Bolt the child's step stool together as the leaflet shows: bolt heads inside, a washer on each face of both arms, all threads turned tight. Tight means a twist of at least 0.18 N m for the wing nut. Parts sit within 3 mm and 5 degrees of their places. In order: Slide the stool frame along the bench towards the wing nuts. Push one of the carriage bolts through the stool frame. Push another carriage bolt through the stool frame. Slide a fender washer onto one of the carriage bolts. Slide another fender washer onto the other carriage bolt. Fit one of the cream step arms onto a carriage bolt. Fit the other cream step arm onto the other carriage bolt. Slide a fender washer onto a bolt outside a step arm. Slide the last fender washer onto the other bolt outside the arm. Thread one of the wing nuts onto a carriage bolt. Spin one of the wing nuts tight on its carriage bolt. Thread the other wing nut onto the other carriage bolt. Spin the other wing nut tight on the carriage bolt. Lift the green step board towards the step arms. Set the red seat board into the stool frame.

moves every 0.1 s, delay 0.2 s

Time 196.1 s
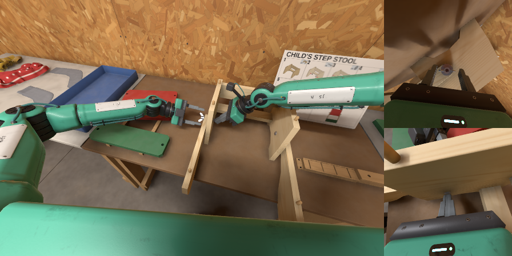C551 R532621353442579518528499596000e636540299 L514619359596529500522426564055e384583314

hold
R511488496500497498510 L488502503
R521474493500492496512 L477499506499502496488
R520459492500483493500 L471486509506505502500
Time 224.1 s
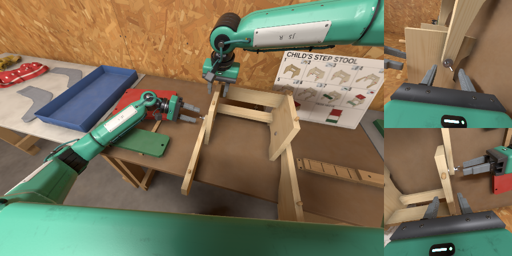C551 R534583364508596527408497538047e610513306 L506613359596525485475597499055e392617300

R549501545518528496500 L486479502
R547507544514529495500 L494492500
R547514541510530494500
R547520537507531494505
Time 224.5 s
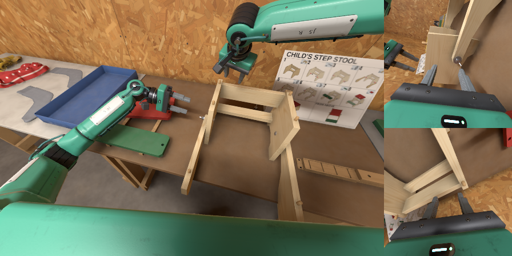C551 R551582380523587543425488565050e611512305 L499604360596525485474597499055e387613300

R546527531503533495500e477519522 L501499499
R545532525500534496500
R541535516498534498500e482537525
R539538508496535499500e488547524
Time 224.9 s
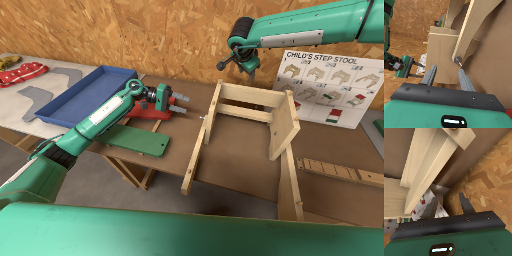C551 R570591395547582533460486591055e604519312 L499604360596525485475597499055e387613300

R537542498494535500500
R533544490493533501503
R529549483494532503500
R524547481495527503500
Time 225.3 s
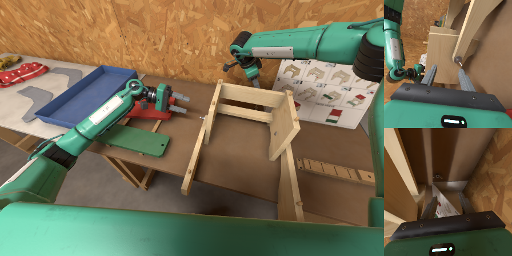C551 R586607397556583501509493599055e600537320 L499604360596525485475597499055e387613300

R515531486497517502500
hold
R499499498
hold
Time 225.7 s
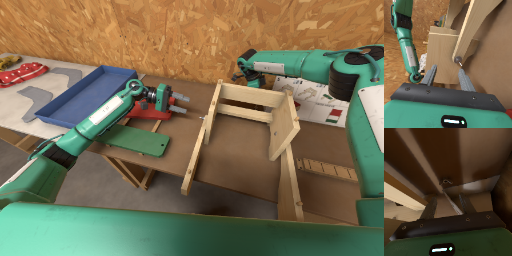C551 R594623391550584478540500591058e601547321 L499605360596525485475597499055e387613299

hold
hold
hold
hold
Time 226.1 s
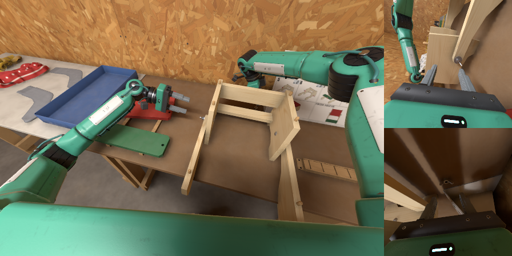C551 R594623392550584478540500592058e601547322 L499604360596525485475597499055e387613300

hold
hold
hold
hold
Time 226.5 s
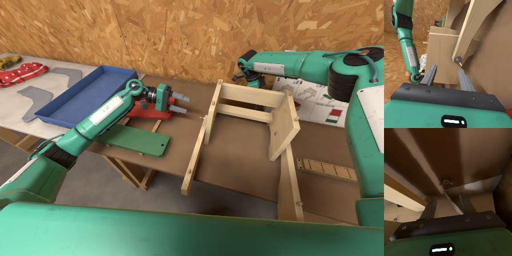C551 R594623392550584478540500592058e601547322 L499604360596525485475597499055e387613300

hold
hold
hold
hold
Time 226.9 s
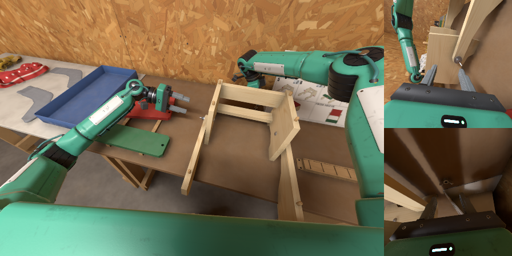C551 R594623392550584478540500592058e601547322 L499604360596525485475597499055e387613300

hold
hold
hold
hold
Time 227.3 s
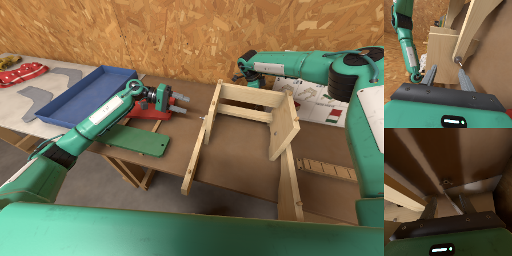C551 R594623392550584478540500592058e601547322 L499604360596525485475597499055e387613300

hold
hold
hold
R500501498
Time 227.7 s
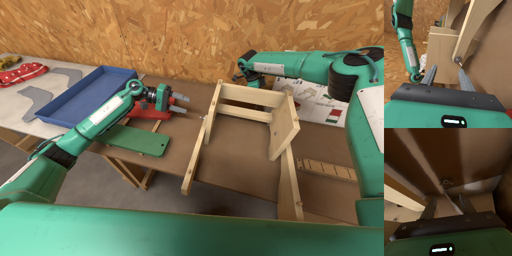C551 R594623392550584478540500592058e601547322 L499604360596525485475597499055e387613300

R500510499
R500520499
R500525499
R500522499
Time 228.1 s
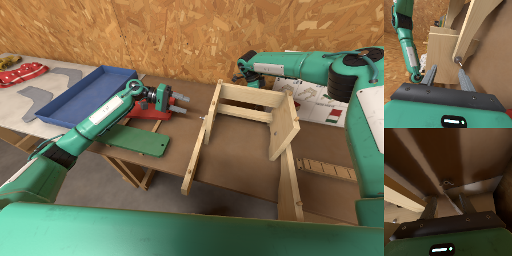C551 R594626392550584478540500592058e600550322 L499604360596525485475597499055e387613300

R499517499
R499511499
R500505498
hold
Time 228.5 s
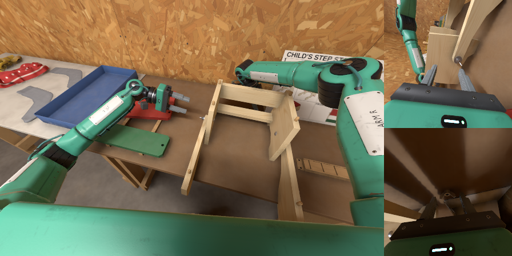C551 R594635392550584478540500592058e599555323 L499604360596525485475597499055e387613300

hold
hold
R500499499501500501460
R500499499500500501460
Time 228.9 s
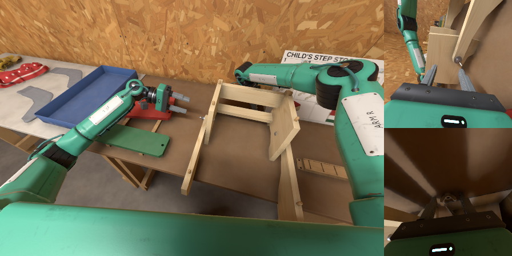C551 R594636392550584478540500592058e599555323 L499604360596525485475597499055e387613300

R501499499500500500460
R500499499500500500490
R500499499500500500490
R500499499500500500490
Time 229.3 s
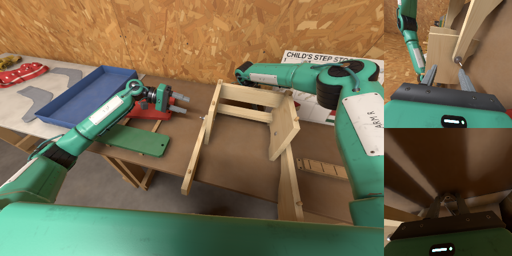C551 R594636392550584478540500592039e599555323 L499604360596525485475597499055e387613300

hold
hold
hold
hold
